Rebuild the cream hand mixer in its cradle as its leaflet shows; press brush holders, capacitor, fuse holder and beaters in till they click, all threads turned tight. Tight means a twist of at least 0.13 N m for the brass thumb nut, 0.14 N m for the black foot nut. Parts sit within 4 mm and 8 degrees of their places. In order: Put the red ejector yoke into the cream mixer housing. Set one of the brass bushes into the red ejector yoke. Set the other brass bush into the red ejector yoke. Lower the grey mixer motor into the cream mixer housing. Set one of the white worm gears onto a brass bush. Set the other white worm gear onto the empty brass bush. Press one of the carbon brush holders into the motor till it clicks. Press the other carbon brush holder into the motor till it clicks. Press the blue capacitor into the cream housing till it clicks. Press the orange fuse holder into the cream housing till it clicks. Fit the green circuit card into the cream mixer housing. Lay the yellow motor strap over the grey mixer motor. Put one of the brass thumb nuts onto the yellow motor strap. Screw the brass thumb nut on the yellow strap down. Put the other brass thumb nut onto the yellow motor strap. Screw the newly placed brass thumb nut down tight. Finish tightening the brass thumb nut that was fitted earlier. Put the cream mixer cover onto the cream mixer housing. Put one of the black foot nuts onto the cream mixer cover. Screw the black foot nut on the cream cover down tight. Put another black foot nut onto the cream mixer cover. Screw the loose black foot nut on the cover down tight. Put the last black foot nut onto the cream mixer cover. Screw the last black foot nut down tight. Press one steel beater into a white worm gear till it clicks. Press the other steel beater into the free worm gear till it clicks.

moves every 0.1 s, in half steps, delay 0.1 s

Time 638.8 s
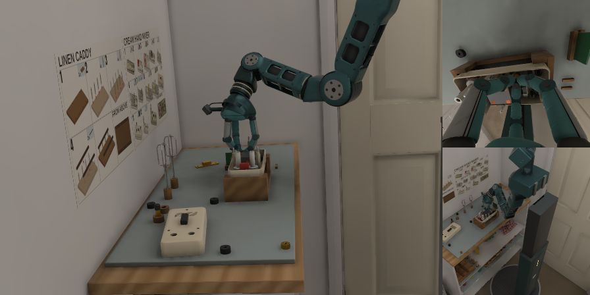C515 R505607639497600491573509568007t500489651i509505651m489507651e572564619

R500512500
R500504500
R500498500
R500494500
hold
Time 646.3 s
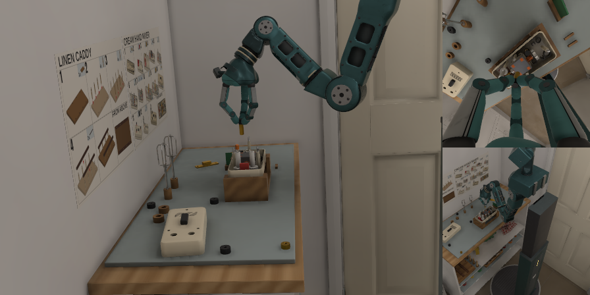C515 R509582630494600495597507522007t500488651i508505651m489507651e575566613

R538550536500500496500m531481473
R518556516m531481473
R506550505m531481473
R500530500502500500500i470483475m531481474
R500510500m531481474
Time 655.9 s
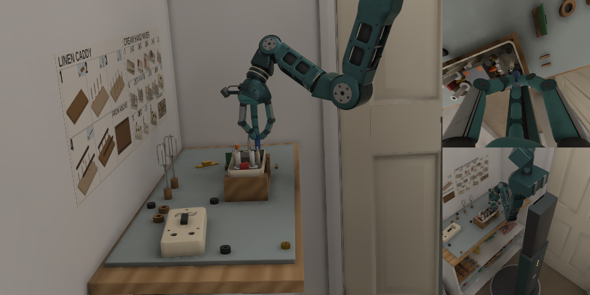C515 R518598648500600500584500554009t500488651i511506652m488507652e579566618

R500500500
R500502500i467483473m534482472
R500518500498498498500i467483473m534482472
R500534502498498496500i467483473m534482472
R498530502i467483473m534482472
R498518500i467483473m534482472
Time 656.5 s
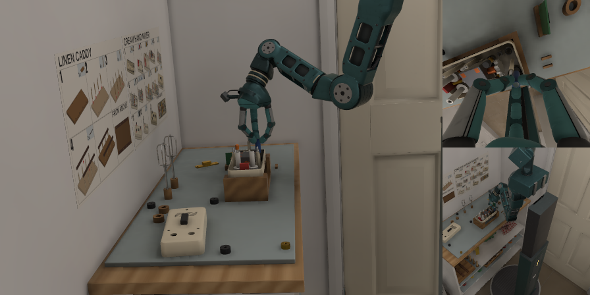C515 R518601648501600499584499555009t500488651i511506652m488507652e579566618

R500512500i467483473m534482472
R500510500i467483473m534482472
R500512500t500524485i467483473m534482472
R500516500i467483473m534482472
R500514500i467483473m534482472
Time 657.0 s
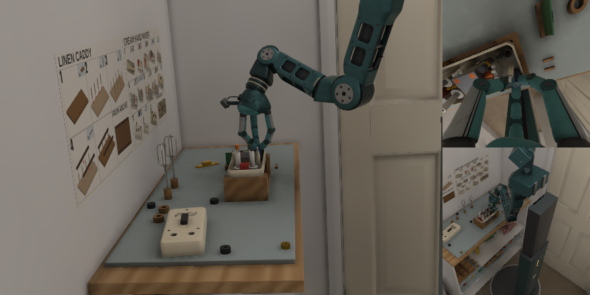C515 R518605648502600499584499555009t500488651i511506652m488507652e580566617

R500512500i467483473m534482472
R500520500i467483473m534482472
R500526500i467483473m534482472
hold
hold
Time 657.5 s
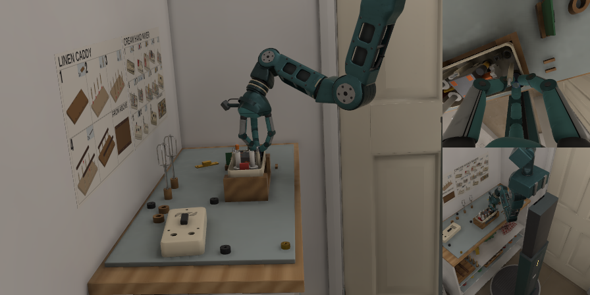C515 R518607648500600500584500555009t500488651i510506651m488507652e580566617

R500514500
R500506500
R500500500
R500496500
R500496500t500525484m533481473
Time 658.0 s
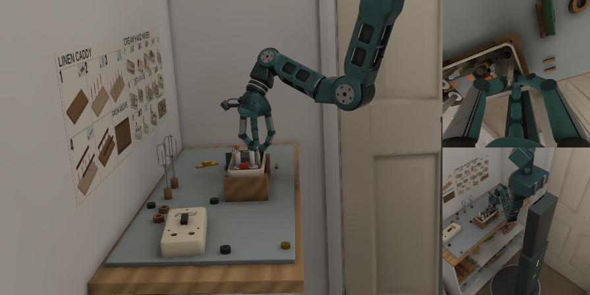C515 R518607648501600499584499555009t500488651i510506652m488507652e580567617

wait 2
R500498500t500513493i482490489m518489489
R500500500t500499500i499500500m501500500
R500498500i501500500m499500500
R500496500t500499500i501501500m499501500
R500486500t500499499i502501499m499501499
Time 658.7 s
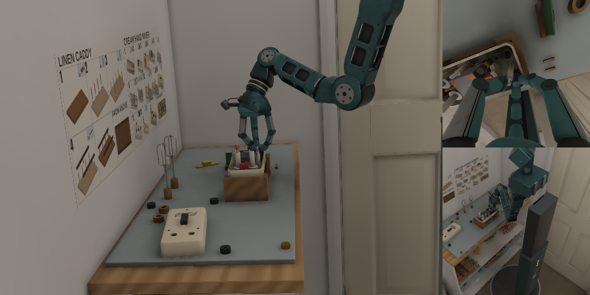C515 R518606648501600499584499555013t500485652i512507652m486508653e580567617

R500476500t500498499i502501499m499501499
R500466500t500493500i507504499m495503499
R502460500t500493501i507504501m495503500
R503460508500502500500
R504468523500506500500
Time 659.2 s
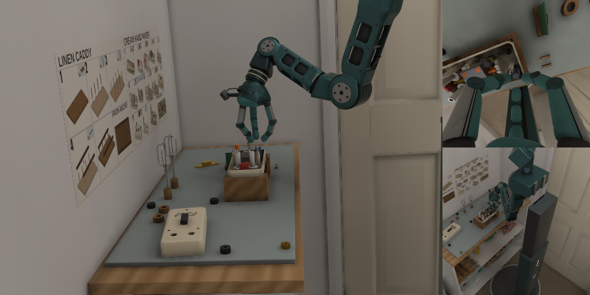C515 R518598648501600500584499555026t500479652i518511652m482511652e579566618

R508478537500512498500
R511488551500520498500
R508498571500532500500t500499500
R505510587500542500500
R492520596502550500500
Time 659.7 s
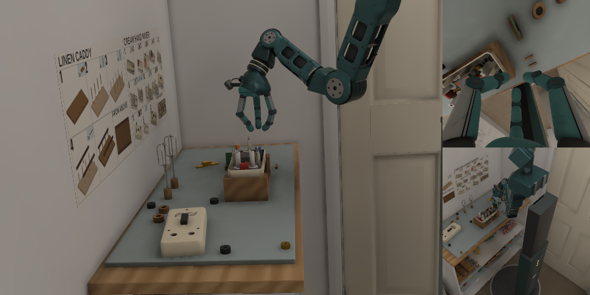C515 R520594662502600499593499537028t500478652i520511653m481511652e577564624

R478528596502556500500
R466534593504560502500
R460538588504560502500
R458540586504556502500
R456540588504552502500
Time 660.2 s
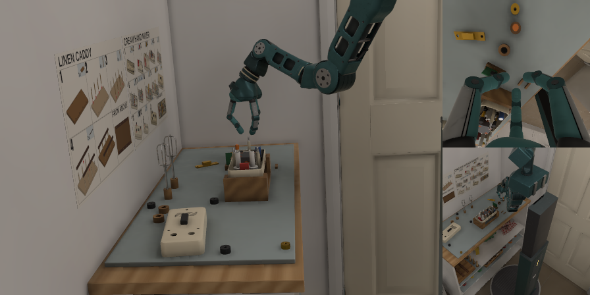C515 R513603687501600499599499485029t500477652i520511653m481511652e572558634

R459542584504544502500
R462540574504536500500
R475534548502522500500
R486526521
R496516504
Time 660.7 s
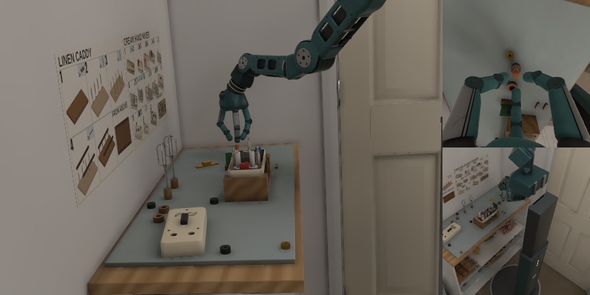C515 R504613705501600498589499455029t500477652i520511653m481511652e561545647

hold
hold
hold
R500514500t500502500i497499500m502499500
R502526500t500504500i496497500m504498500
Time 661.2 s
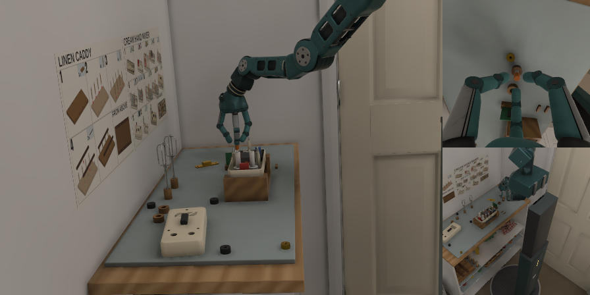C515 R504614706500600500589500455029t500477652i520511653m481511652e561545648

R502522500
R500510500t500504500i495497500m504498500
Rt500504500i495497500m504498500
Rt500504500i495497500m504498500
Rt500504500i495497499m504498500
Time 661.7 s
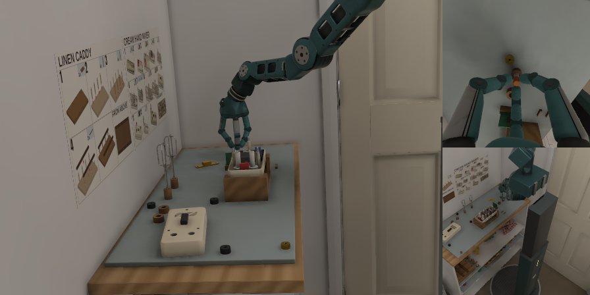C515 R504618706500600500589500455016t500483652i513508653m486508652e560544649

Rt500504500i495497499m504498500
Rt500504500i495497500m504498500
Rt500504498i494496496m507496496
Rt500514492i481489487m519489487
R500500500t500524484i470483474m530483475
R500494500t500526483i468482472m532482473
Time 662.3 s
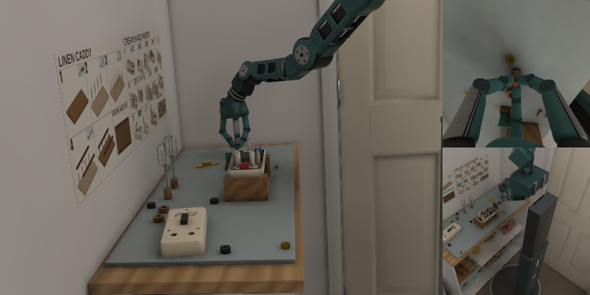C515 R504618705500600500589500455007t500487652i509505652m489506652e560544648

R500486500
R500478500
R500472500
R500472496i470483474
R501474490500500500500
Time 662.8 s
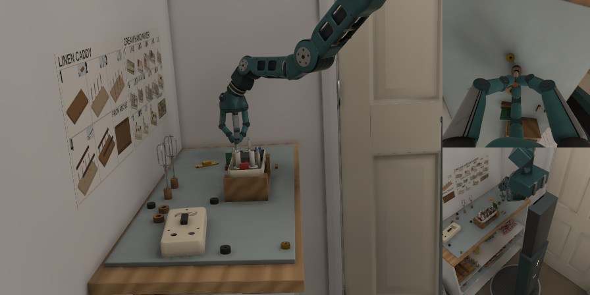C515 R504613706500600500589500455006t500488651i508505651m490506652e561545648

R501470472500496500500
R501462452500494500500
R502456430500488500500
R503452416500484500500
R502454410500482498500
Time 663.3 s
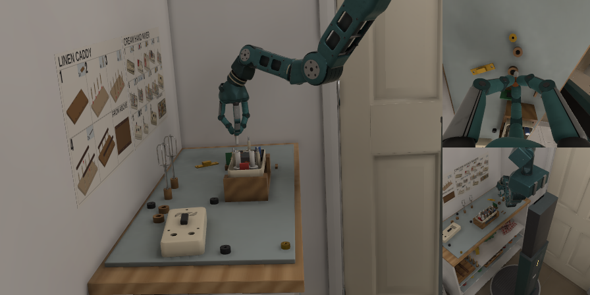C515 R504603693499600501592501461006t500488651i508505651m490506652e565553639

R502460408498480498500
R502470404498478500500
R503480402498478500500
R503488400498480498500
R501496400498482498500
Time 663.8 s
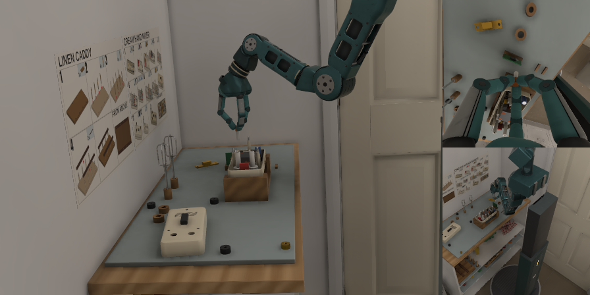C515 R505595668499600501598501479006t500488651i508505651m490506652e570561626

R502504412498488500500
R502508430498492500500
R501512458
R500516484498498500500
R500512498
